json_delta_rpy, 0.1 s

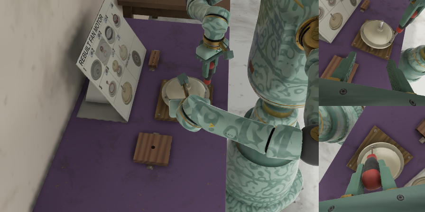R 314 54 216, 1 1 -100, 77 63 1, 26. L 414 242 258, 0 -76 -64, -100 0 1, 60. Base. Camera 529 1022 1090, -3 -68 -73, -100 4 0

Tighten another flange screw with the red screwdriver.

{"right": {"position": {"x": 0.6, "y": 0.3, "z": 0.5}, "rotation": {"roll": 0.1, "pitch": 0.2, "yaw": -6.2}, "grip": 0.00}}
